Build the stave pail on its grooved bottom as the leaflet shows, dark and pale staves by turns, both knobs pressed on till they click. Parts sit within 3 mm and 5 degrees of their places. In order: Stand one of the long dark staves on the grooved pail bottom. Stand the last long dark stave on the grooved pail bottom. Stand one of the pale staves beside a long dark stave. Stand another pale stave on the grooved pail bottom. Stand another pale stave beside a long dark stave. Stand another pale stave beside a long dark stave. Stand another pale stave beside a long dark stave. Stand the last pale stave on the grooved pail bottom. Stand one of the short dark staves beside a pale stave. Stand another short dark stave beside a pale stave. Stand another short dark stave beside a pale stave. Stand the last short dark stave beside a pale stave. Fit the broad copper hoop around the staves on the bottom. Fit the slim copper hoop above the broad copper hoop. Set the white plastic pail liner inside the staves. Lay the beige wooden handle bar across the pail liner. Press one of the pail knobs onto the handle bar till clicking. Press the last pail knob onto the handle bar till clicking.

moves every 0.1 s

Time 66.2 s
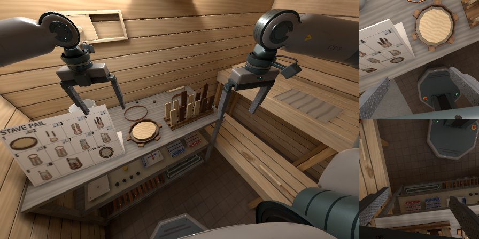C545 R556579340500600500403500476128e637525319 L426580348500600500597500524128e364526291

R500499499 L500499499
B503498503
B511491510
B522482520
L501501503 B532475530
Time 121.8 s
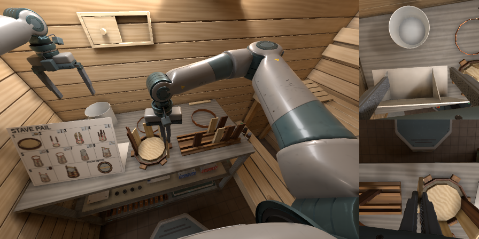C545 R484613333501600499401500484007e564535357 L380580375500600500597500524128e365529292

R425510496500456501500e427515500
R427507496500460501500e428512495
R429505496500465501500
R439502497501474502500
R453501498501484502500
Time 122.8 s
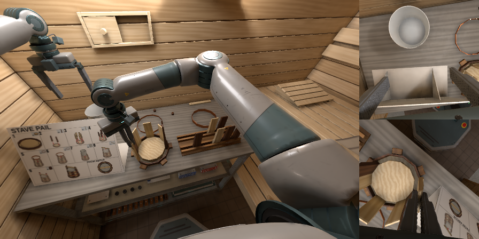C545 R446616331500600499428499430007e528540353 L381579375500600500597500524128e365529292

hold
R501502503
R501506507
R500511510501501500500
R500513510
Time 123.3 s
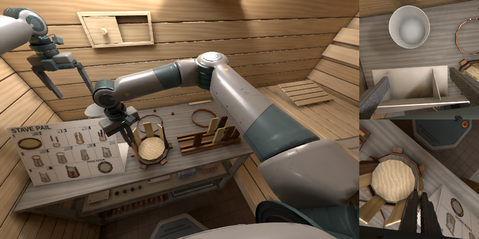C545 R446618333500600499428499430007e528541354 L381579375500600500597500524128e365529293

R500513509
R500512506
R501512504
R501511502
R501512501
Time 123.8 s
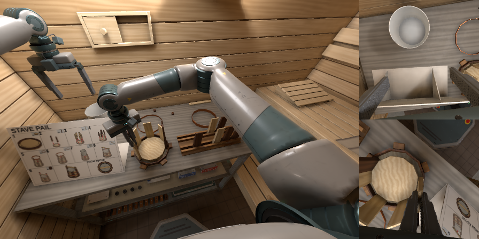C545 R446624336500600500428500431007e528545354 L381580375500600500597500524128e365529292

R501512500
R501512500
R501510500
hold
R501502499
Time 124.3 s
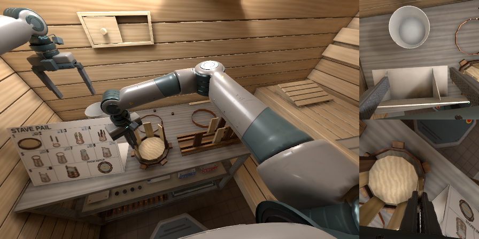C545 R446629336500600500428500431007e528548354 L381579375500600500597500524128e365529292

hold
hold
R501500499500500500519
hold
hold
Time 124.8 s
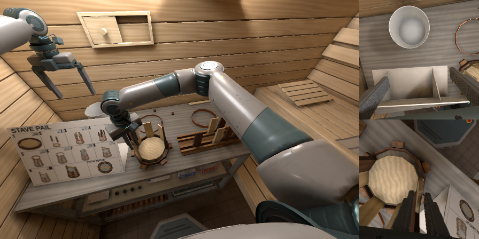C545 R445629336500600500428500431026e528548354 L381579375500600500597500524128e365529293

hold
R502494499
R502487499
R502477499
R502467499
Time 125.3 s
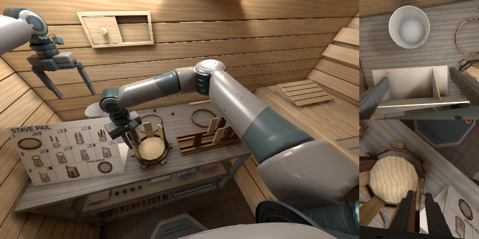C545 R446626336500600500428500431026e528546354 L381580375500600500597500524128e365529292

R508465500500503500500
R518469501500508500500
R534476504500516500500
R552482506500525500500
R566487509500532500500e562486509
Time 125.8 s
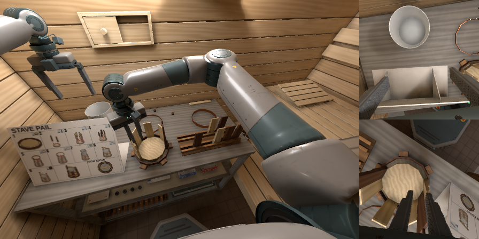C545 R455614338500600500418500443026e538539356 L381580375500600500597500524128e366529293

R573491511500537500500
R576495513499539500500
R576497513499540500500
R576500514499540499500
R576500515500540499500e575499491
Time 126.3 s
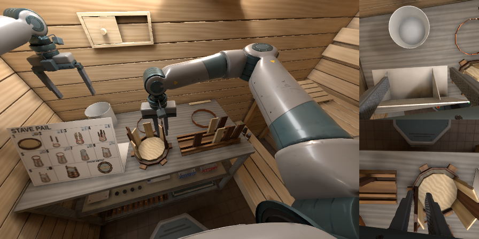C545 R484612343499600500400499494026e568536357 L380580375500600500597500524128e365529292

R576501515500540499500e576499486
R576500516500540499500e577499481
R576501516499539499500e575502477
R576500516499539500500e573503472
R576501516500539500500
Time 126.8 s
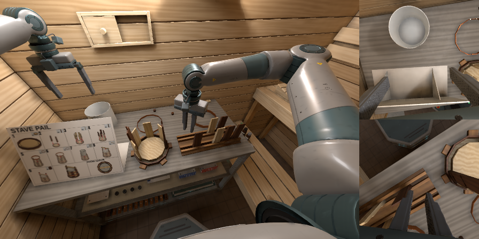C545 R516612351499600500413500549026e600535349 L380579375500600500597500524128e365529292

R575502517500540499500
R574503517500540499500
R573505517500540499500
R569508516500537499500
R560511514500532499500e541510467
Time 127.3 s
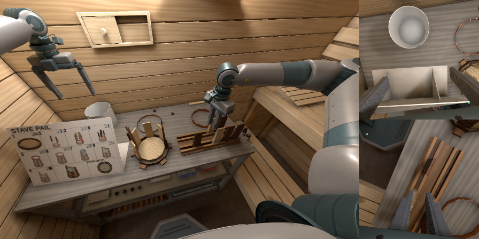C545 R546614358499600500453500589026e627540333 L380579375500600500597500524128e365529292

R545515510500524499500
R528519506500516499500
R514523502
R506526501
R502525500501501500500
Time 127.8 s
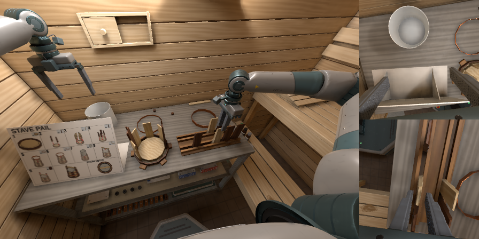C545 R558623361500600499475501597026e635544327 L380580375500600500597500524128e365530293

R500521499
R500513499
hold
hold
hold
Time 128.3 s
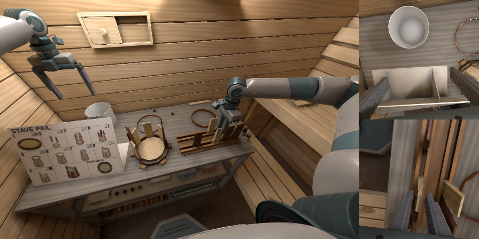C545 R558629362500600500475500597026e635547327 L380580375500600500597500524128e365530293

hold
hold
hold
R499499498
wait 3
R500499499500500500474
hold
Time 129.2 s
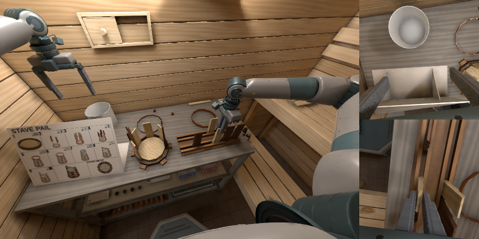C545 R558629361500600500475500597007e635547327 L380580375500600500597500524128e365530293

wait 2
R500498499
R500492499
R499483499
R499473499
R497466497500501500500e499486500
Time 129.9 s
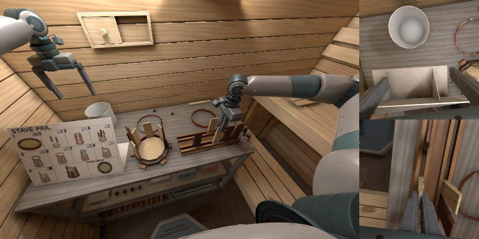C545 R558625361500600500475500597007e635545327 L380580375500600500597500524128e365530292

R491467489500506500500e495485503
R481471479500512500500e489484508
R467477468500522499500e480484517
R456482461500531499500e470484525
R447488460500538500500e461484531
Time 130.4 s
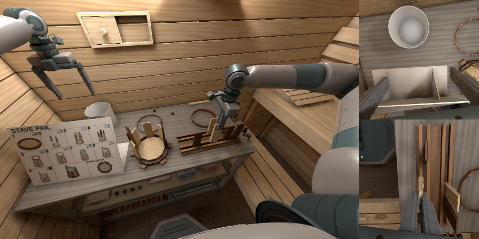C545 R549613353501600501497499600007e630538331 L380579375500600500597500524128e364529293

R442493463500543500500e452486536
R440498470500547501500e444487537
R439501476500549501500e437490537
R437503482500550501500e434491535
R436504486500550501500e431493532
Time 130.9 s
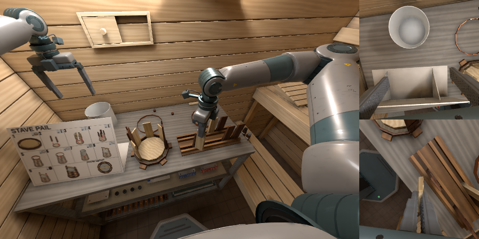C545 R524612341501600500558499581007e607533345 L380579375500600500597500524128e365529293

R435505491500549501500e430495528
R435505494500549501500e430496523
R435505497500550501500e430496518
R437505499500550500500
R442504500501549500500
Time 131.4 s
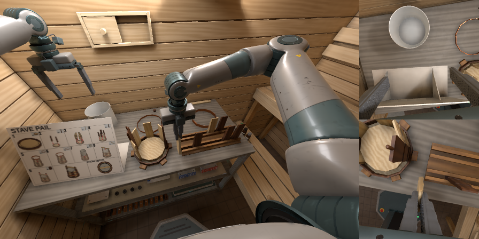C545 R497615339501600499597499523007e578530355 L380579375500600500597500524128e365529292

R449503501501546500500
R461502501501537501500
R473501501501526501500
R485500500501514501500
hold
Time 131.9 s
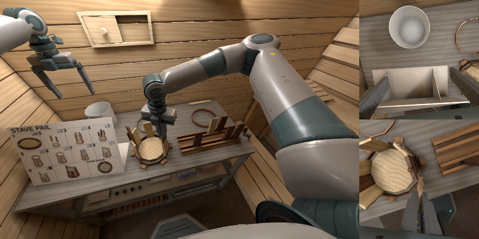C545 R482616340501600500597499474007e562529356 L380579375500600500597500524128e365529292

hold
hold
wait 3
R503499500
hold
hold
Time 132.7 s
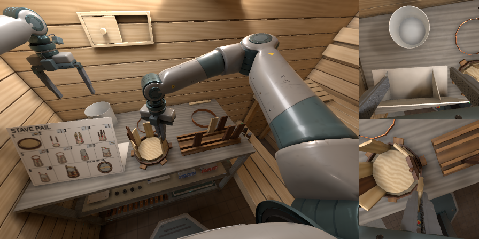C545 R481616340501600500596499473007e562529356 L380579375500600500597500524128e365529292

hold
hold
R500503502500501501500
R499508505
R498512508
R498514509
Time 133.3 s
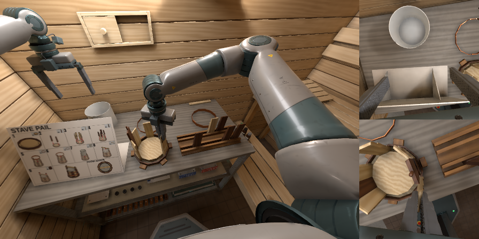C545 R481618342500600500596500472007e562531357 L380579375500600500597500524128e365529292

R498514508
R498512506
R499511504
R500511502
R501512500
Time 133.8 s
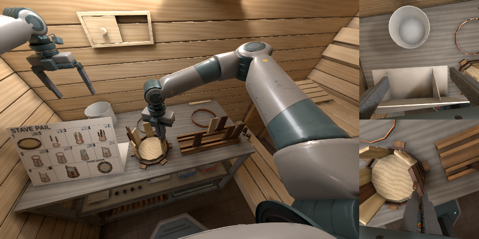C545 R480624344500600500596500472007e561535357 L380579375500600500597500524128e365529292

R501513500
R502512500
R502510500
R501506500
hold
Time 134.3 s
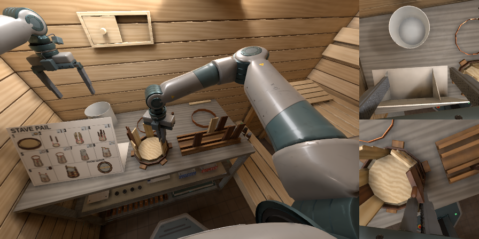C545 R480628345500600500596500472007e561538358 L380579375500600500597500524128e365529292

hold
hold
hold
R501501499500500501519
hold
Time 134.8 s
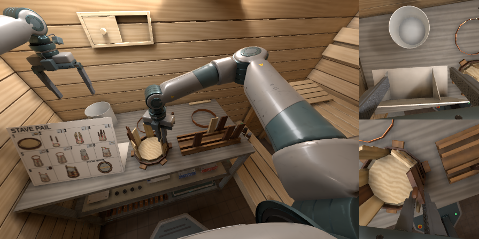C545 R479629345500600500596500472026e560538358 L380579375500600500597500524128e365529293

hold
R501499499500500500500
R502494499
R501487499e500491499
R501478499e501485498
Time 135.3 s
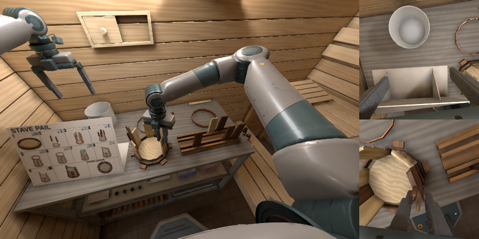C545 R480627345500600500596500472026e561538358 L380579375500600500597500524128e365529292

R501469499
R506466496
R513469490500501500500
R524476487500504500500
R536482489500509500500
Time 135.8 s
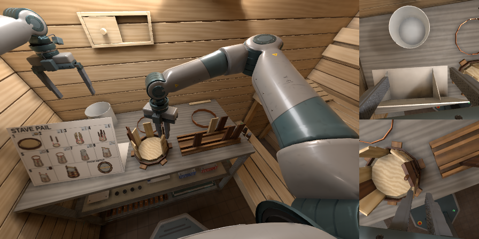C545 R484615342500600500595500470026e565530356 L380580375500600500597500524128e365529292

R549486499500514500500
R560490512500518500500
R567493524499522500500e569499485
R569496533499524500500e570502481
R568497539499527500500e565505479
